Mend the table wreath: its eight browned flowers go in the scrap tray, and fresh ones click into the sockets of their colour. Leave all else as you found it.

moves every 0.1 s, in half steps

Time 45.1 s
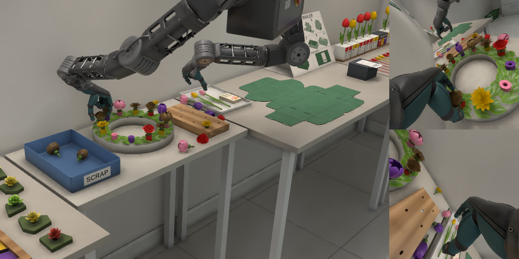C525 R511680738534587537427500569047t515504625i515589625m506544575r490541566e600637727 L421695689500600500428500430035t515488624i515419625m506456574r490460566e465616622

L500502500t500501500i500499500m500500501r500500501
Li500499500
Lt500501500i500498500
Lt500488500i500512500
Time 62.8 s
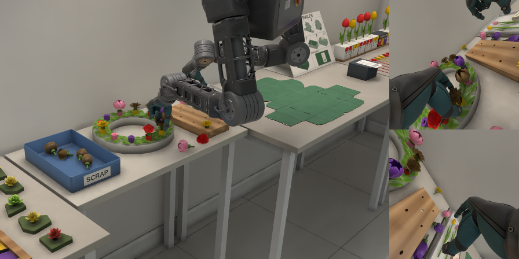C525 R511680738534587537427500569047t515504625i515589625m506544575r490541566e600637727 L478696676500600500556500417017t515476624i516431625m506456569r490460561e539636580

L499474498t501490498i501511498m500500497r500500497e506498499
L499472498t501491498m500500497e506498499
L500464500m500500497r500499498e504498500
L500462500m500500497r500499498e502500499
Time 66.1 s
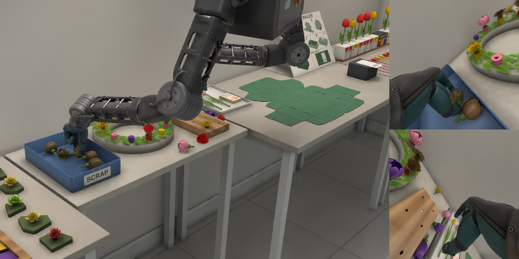C525 R511680738534587537427500569047t515504625i515589625m506544575r490541566e600637727 L410707641500600500556500417018t515476624i515430626m506456571r490460566e496633577

Lm500500502
Lm500500502
Lt500512500i500489499m500500502
Lt500517500i500484499
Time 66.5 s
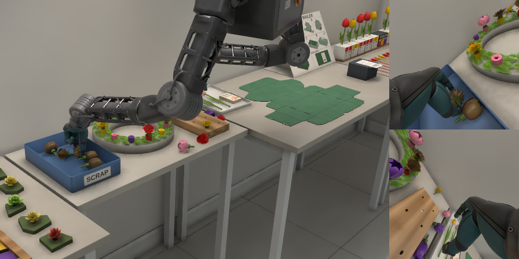C525 R511680738534587537427500569047t515504625i515589625m506544575r490541566e600637727 L410707641500600500556500417021t515478624i515428626m506457574r490460566e496633577

L500498500i500486500
hold
hold
hold
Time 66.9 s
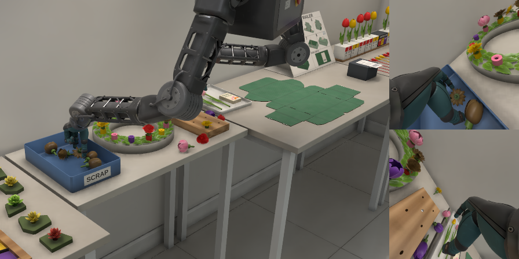C525 R511680738534587537427500569047t515504625i515589625m506544575r490541566e600637727 L410707641500600500556500417043t515493624i515414626m506456574r490460566e496633577

L499498498
L499494498
L500474500500502500500
L500444500500506500500
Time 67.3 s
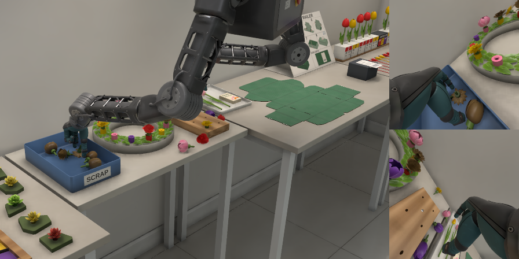C525 R511680738534587537427500569047t515504625i515589625m506544575r490541566e600637727 L410705641500600500556500417043t515493624i515414626m506456574r490460566e496633576

L511422508500512500500
L530414521500522500500
L558430541500528500500
L582458558499532498500
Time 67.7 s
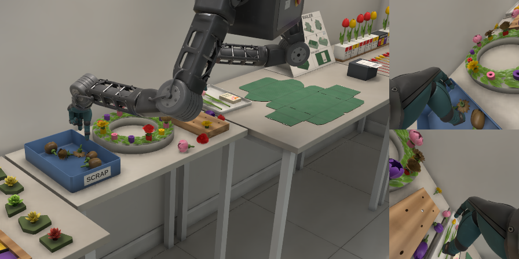C525 R510680738534587536427500569047t515504625i515589625m506544575r490541566e600637727 L416689645499600500545500410043t515493624i515414626m506456574r490460566e497630570

L596484569501532497500
L600492572502532499500
L599496570502530499500
L599496570500530500500e518514518
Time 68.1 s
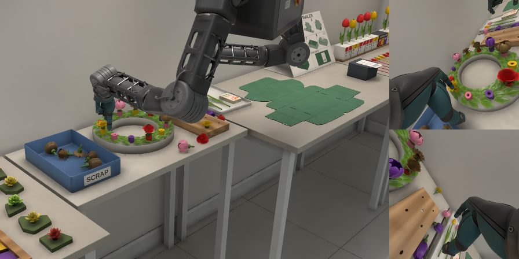C525 R511680738534587537427500569047t515504625i515589625m506544575r490541566e600637727 L435687658499600500524500403043t515493624i515414626m506456574r490460566e500631570

L597496571500532500500e516516523
L600496572500532500500
L599498570500532500500
L599496570502530499500
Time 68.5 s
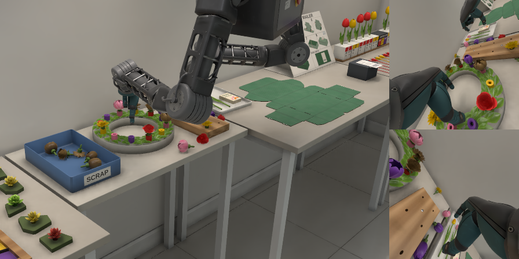C525 R511680738534587537427500569047t515504625i515589625m506544575r490541566e600637727 L455686673499600500502500400043t515493624i515414626m506456574r490460566e503634574

L597496571502530499500
L597496571502532499500
L592498564499530498500
L581500556499526498500
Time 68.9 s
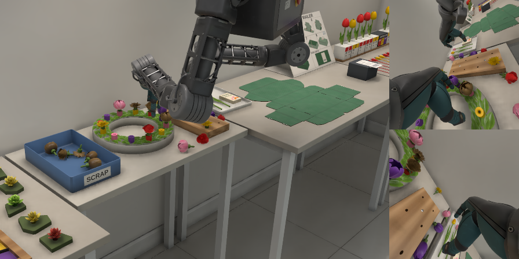C525 R511680738534587537427500569047t515504625i515589625m506544575r490541566e600637727 L475686687500600500481500402043t515493624i515414626m506456574r490460566e504637582

L557502539500518500500
L528502520500510500500
hold
hold
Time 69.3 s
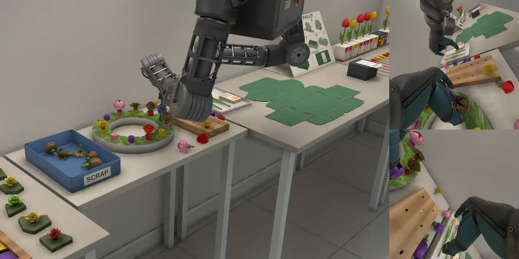C525 R511680738534587537427500569047t515504625i515589625m506544575r490541566e600637727 L482686692500600500472500404043t515493624i515414626m506456574r490460566e504638586

hold
L497522499t500496500i500503500e510502502
L496542497t500495500i500504500m500500499r500500499
L497548499t500497500i500503500m499500500r500500501
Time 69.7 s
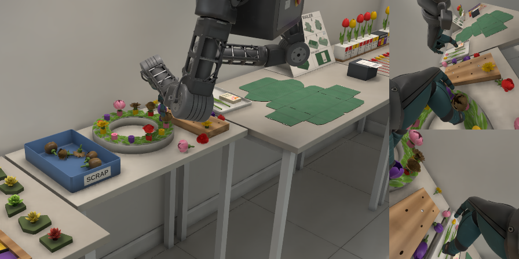C525 R511680738534587537427500569047t515504625i515589625m506544575r490541566e600637727 L481690692500600500473500404039t515490624i515416626m506456574r490460566e505638587

L500536500t500496500i500503500m500500499r500500499
L498520501t500501500i500501500m500500501r500500501
Lt500501500i500499500
Lt500501500i500499500
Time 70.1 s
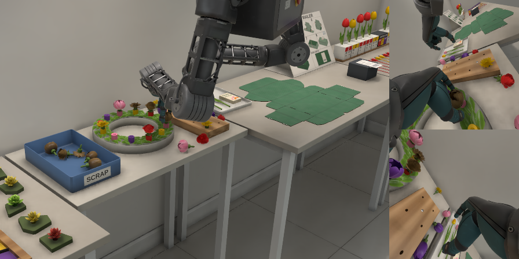C525 R511680738534587537427500569047t515504625i515589625m506544575r490541566e600637727 L481695692500600500473500404037t515489624i515417626m506456575r490460566e505638587

hold
hold
Lt500488500i500511500
hold
Lt500489500i500512500
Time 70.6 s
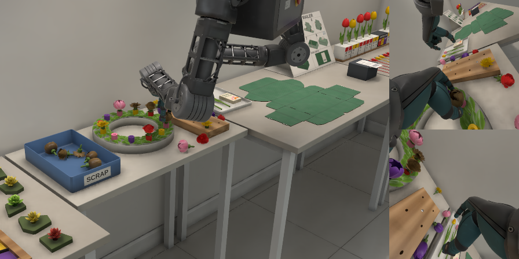C525 R511680738534587537427500569047t515504625i515589625m506544575r490541566e600637727 L481695692500600500473500404026t515481625i515425626m506456575r490460566e505638587

Lt500499500i500504499m500500499r500500499
Lt501491498i501511497m500500497r500500497
Lt501483496i502518495
L500496500t501482496i502519496m500500497r500500497
L500492500t502480495i503521495m500500497r500500497
L500482500t502480496m500500497r500500497
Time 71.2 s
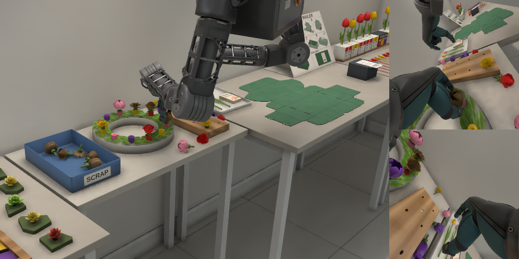C525 R511680738534587537427500569047t515504625i515589625m506544575r490541566e600637727 L481695692500600500473500404024t515480624i515426625m506456570r490460562e505638587

L500470500t502481496m500500497r500500497
L499462498i502521495m500500497r500500497
L499456498
L500460500t502481496m500500497r500499498
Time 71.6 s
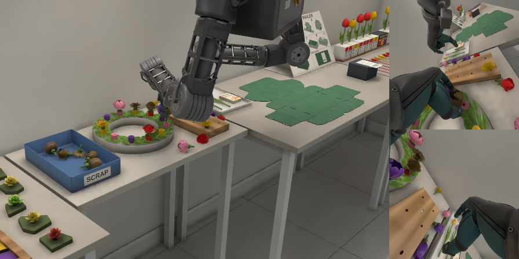C525 R511680738534587536427500569047t515504625i515589625m506544575r490541566e600637727 L481688692500600500473500404023t515480624i516427625m506456567r490460559e504638586

L500476500
L500494500m500500497r500499498
hold
hold
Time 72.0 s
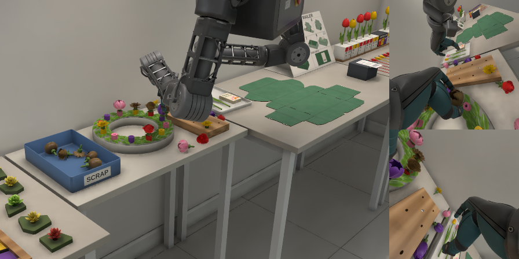C525 R511680738534587537427500569047t515504625i515589625m506544575r490541566e600637727 L481685692500600500473500404023t515480624i516427625m506456563r490459556e504638586

Li502520495m500499499r500498499
L496500497t502482496i502519495
L477496480500502500500t501484497i501517496
L451492459500506500500t501485497i501516497
L426494440500508500500t501486497i501515497
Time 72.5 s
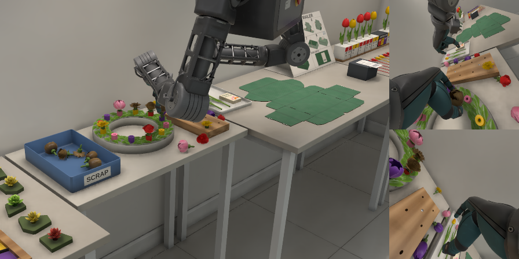C525 R511680738534587537427500569047t515504625i515589625m506544575r490541566e600637727 L475684686500600500470500405024t516480624i515427625m506455563r490457556e501636583

L415498430500510500500e464478462
L410500426500510500500t501487497i502514497
L410500426500512500500t501487498
L410500426500510500500
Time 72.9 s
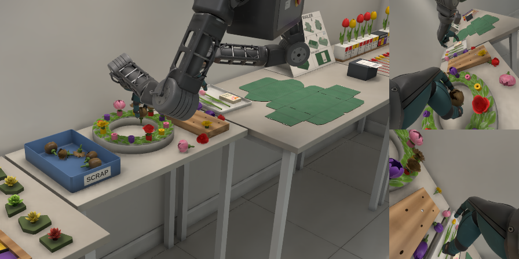C525 R511680738534587536427500569047t515504625i515589625m506544575r490541566e600637727 L457683672500600500463500407025t516481624i515427625m506455563r490457556e493631576

L410502426500510500500
L410502426500510500500i501513498
L408502427500510500500
L410500426498510501500
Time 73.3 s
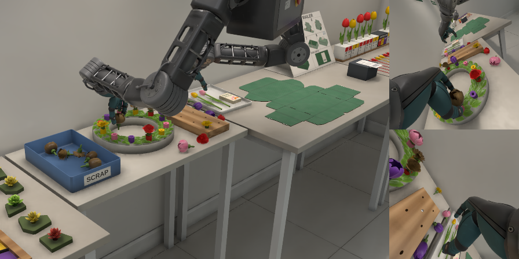C525 R511680738534587536427500569047t515504625i515589625m506544575r490541566e600637727 L439684657500600500457500410024t516480624i515427626m506455563r490457556e486626571

L410502426498510501500
L410504426500512500500
L410504426500512500500
L410506426498510501500
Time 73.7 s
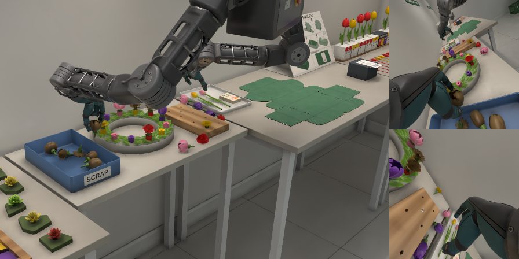C525 R511680738534587537427500569047t515504625i515589625m506544575r490541566e600637727 L421684642500600500450500414024t516480624i515427626m506455563r490457556e478621572

L414514429498510501500
L426542440498510501500
L445568456500510500500t500488498
L472584476500510500500
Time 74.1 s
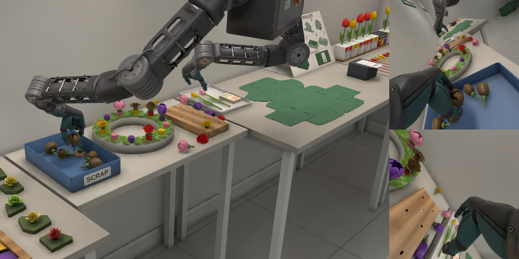C525 R511680738534587537427500569047t515504625i515589625m506544575r490541566e600637727 L408693630500600501444501417025t516480624i515427626m506455563r490457556e469618580

L491580491498508501500
L499552498
L500522500498502501500
hold
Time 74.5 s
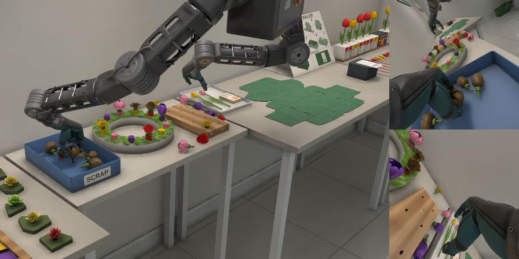C525 R511680738534587537427500569047t515504625i515589625m506544575r490541566e600637727 L407702630500600500441500419025t515480624i515427626m506455563r490457556e466618588

hold
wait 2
Lt500491498i501510498
Lt500497500i500503500
L500498500t500501500i500499500
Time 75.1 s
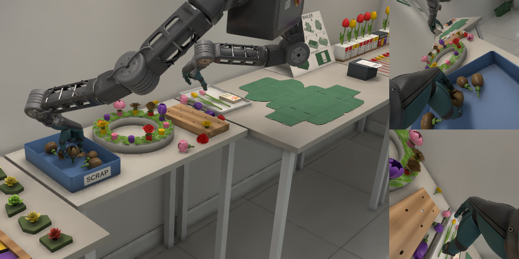C525 R511680738534587537427500569047t515504625i515589625m506544575r490541566e600637727 L407702630500600500441500419025t515481624i515427626m506455563r490457556e466618588

Lt500503500i500497500
Lt500505500i500495500
Lt500514500i500485500m500501505r500502504
Lt500511500i500488500m500502507r500503506
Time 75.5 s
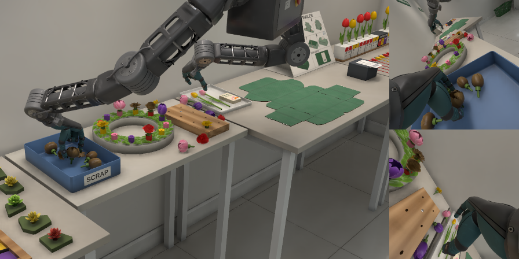C525 R511680738534587537427500569047t515504625i515589625m506544575r490541566e600637727 L407702630500600500441500419035t515488624i515419626m506456564r490457556e466618588

Lt500507500m500502508r500502508
Li500499500m500500506
L500496500m500499504r500500504
L500488500i500501500m500499503
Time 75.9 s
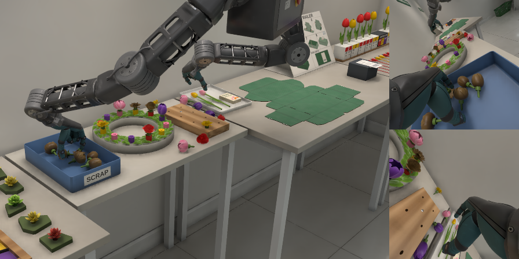C525 R511680738534587537427500569047t515504625i515589625m506544575r490541566e600637727 L407702630500600500441500419046t515495624i515412626m506457573r490459564e466618588

L500462500500498500500
L501436502500496500500r500500501
L508418516500490500500
L518420538502484499500
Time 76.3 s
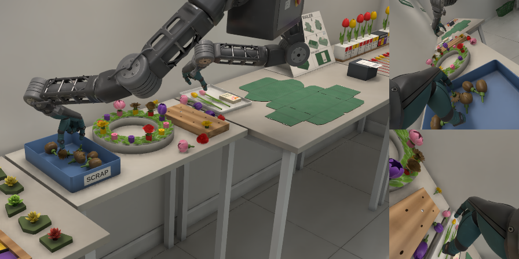C525 R511680738534587536427500569047t515504625i515589625m506544575r490541566e600637727 L408691631500600499444499417045t515495624i515413626m506457574r490460566e469618580

L532442569502480499500
L541470589500480500500
L547490601500480500500
L548494603502480499500
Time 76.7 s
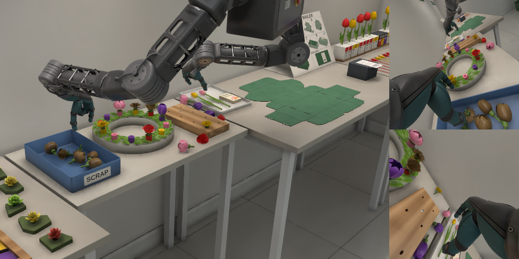C525 R511680738534587537427500569047t515504625i515589625m506544575r490541566e600637727 L415683647499600499456499410045t515495624i515413626m506457574r490460566e474621578

L548498603502480499500
L548498603500480500500
L550500602500480500500
L549498601500480500500
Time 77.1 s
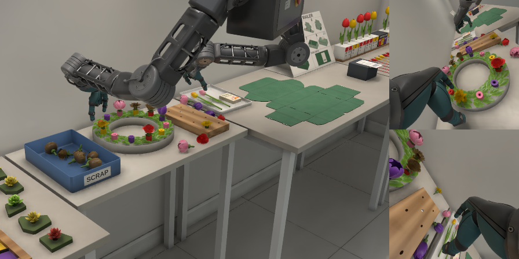C525 R511680738534587537427500569047t515504625i515589625m506544575r490541566e600637727 L425682668500600500469499405045t515495624i515413626m506457574r490460566e478626584

L547498601502480499500
L547500601502480499500
L548500603500480500500
L548500603500480500500
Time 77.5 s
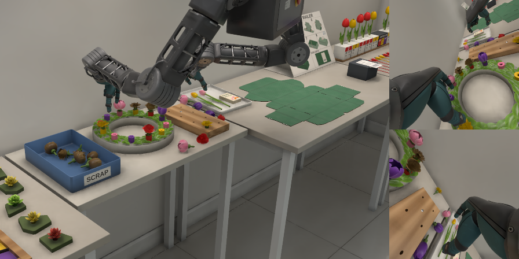C525 R511680738534587537427500569047t515504625i515589625m506544575r490541566e600637727 L434682688500600500483500401045t515495624i515413626m506457574r490460566e481630594

L548500603501480502500
L547504601501480502500
L549508601500480500500e514506565
L547512595500482500500e496494555
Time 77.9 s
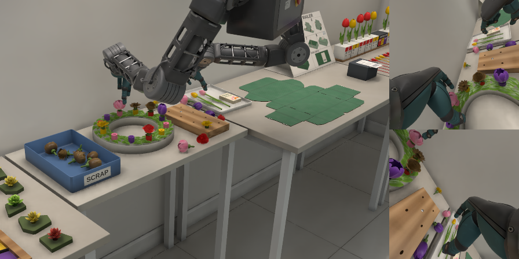C525 R511680738534587537427500569047t515504625i515589625m506544575r490541566e600637727 L444683709500600500497500400045t515495624i515413626m506457574r490460566e484633607

L534528575500484500500e489490541
L523542547500486500500e500498531
L513536522500490500500e509502518
hold
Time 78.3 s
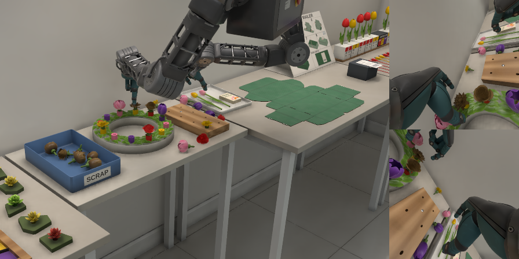C525 R511680738534587537427500569047t515504625i515589625m506544575r490541566e600637727 L449690720500600499507499400045t515495624i515413626m506457574r490460566e484632615

hold
hold
hold
L500520500t500499500
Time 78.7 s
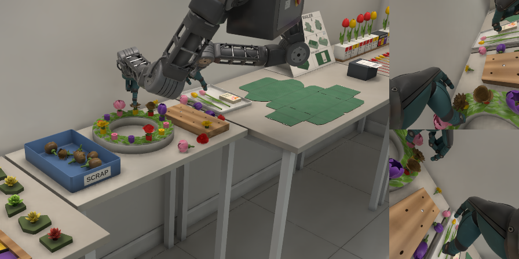C525 R511680738534587537427500569047t515504625i515589625m506544575r490541566e600637727 L449690720500600500507500400045t515495624i515413626m506457574r490460566e484632615

L500536500t500494500i500505500m500500499r500500499
L502540499t500499500i500499500m499500500r500501500
L500530500t500494500i500505500m500500499r500500499
L500518500t500501500i500499500m500500501r500500501
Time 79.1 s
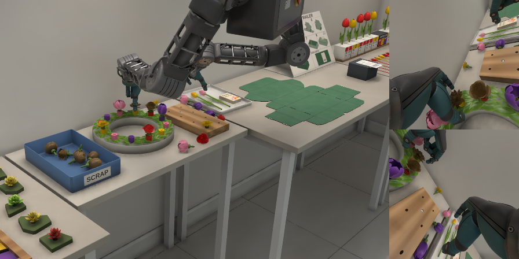C525 R511680738534587537427500569047t515504625i515589625m506544575r490541566e600637727 L449697720500600500507500400041t515491624i515414626m506457574r490460566e485632616

Lt500496500i501504500m501500500r500500499
Lt500501500i500500499m500500501r500500501
hold
Li500499500
Lt500489500i500512500
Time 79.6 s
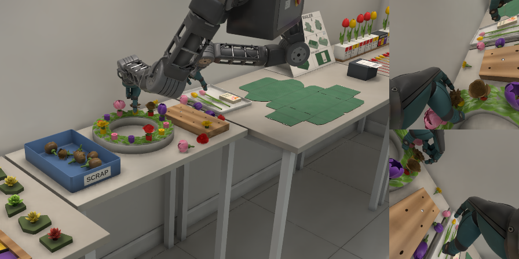C525 R511680738534587537427500569047t515504625i515589625m506544575r490541566e600637727 L449697721500600500507500400039t515491624i515416625m506457575r490460566e485632616

hold
Lt500489500i500511500
Lt500502500i500501500
Lt500499499i501505499m500500499r500500499
Lt500494498i501509498m500500497r500500497
L499498498t500492498i501510498
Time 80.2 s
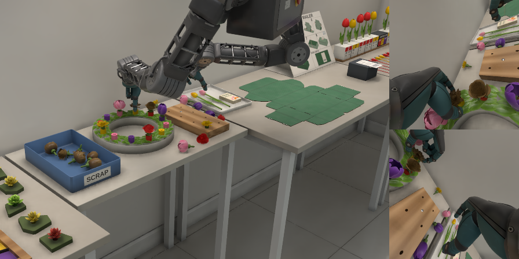C525 R511680738534587537427500569047t515504625i515589625m506544575r490541566e600637727 L449698721500600500507500400025t515481624i515426625m506457573r490460565e485632616

L499494498t500491499i501512498m500500497r500500497
L499490498m500500497r500500497
L498484501m500500497r500500497
L498478501t500492499i501512498m500500497r500500497
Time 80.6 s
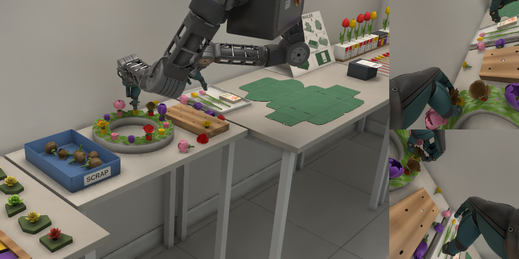C525 R511680738534587537427500569047t515504625i515589625m506544575r490541566e600637727 L449696721500600500507500400017t515477624i516433624m506457569r490460561e485632616

L500474500t501491499m500500497r500500497
L500468500m500500497
L499462498i501507499m500500497r500499497
L499466498m500500497
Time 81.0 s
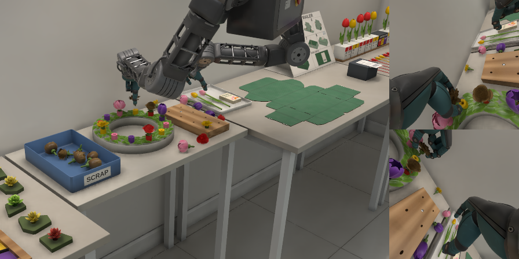C525 R511680738534587536427500569047t515504625i515589625m506544575r490541566e600637727 L449690720500600500507500400017t515477624i516433624m506456566r490459558e484632615

L500480500
Lm500499498r500499499
hold
hold
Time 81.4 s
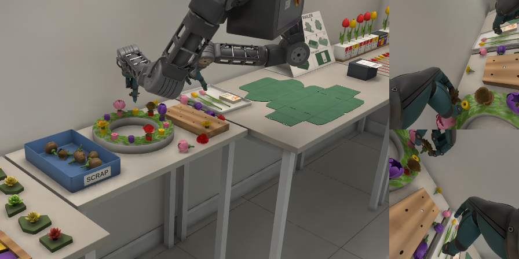C525 R511680738534587537427500569047t515504625i515589625m506544575r490541566e600637727 L449687720500600500507500400017t515477624i516433624m506456563r490458556e484632614

L493502468500508500500
L485504434500516500500t501494499i500505499r500499500
L478504400500524500500t501496499i500504500
L475502390502526499500i500503500m500500501r500500501
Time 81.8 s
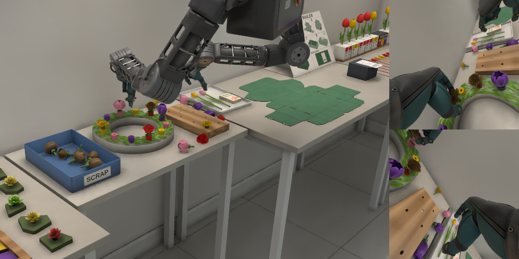C525 R511680738534587536427500569047t515504625i515589625m506544575r490541566e600637727 L446688707500600500495500400018t516477624i515432625m506455563r490457556e482631605

L473500386502528499500t500497500m500500502
L474502383500528500500m500500503r500501502
L476502383500530500500i500503500
L474500383499528498500t500496499m500500502r500500502
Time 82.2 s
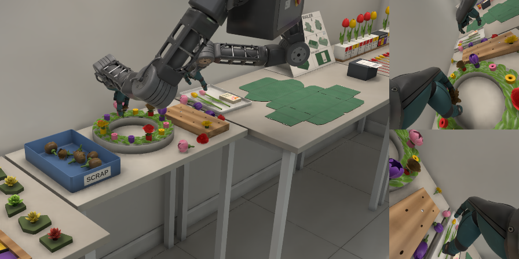C525 R511680738534587536427500569047t515504625i515589625m506544575r490541566e600637727 L441688683499600501475500403020t515478624i515431625m506456566r490458558e478627587

L474500383499528498500
L474500383499528498500t500498499i500503499m500501502r500500502
L474502383500530500500i500502499r500501502
L474502383500528500500i501503499m500500502
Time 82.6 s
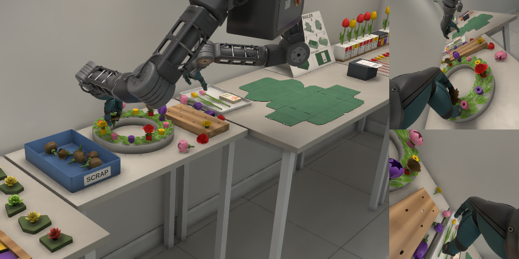C525 R511680738534587536427500569047t515504625i515589625m506544575r490541566e600637727 L436688660500600501456500410019t515478624i515432625m506457567r490459560e477621573

L475502385500528500500t500496500
L475502385498528501500i500503500
L474504383498530501500
L474504383499530498500
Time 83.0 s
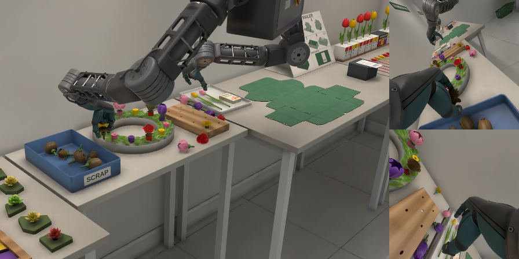C525 R511680738534587536427500569047t515504625i515589625m506544575r490541566e600637727 L431688636499600500439500420019t515477624i515431625m506456568r490459561e477615563

L474506383499528498500
L474514388500528500500
L480540405498528501500
L485568429500528500500
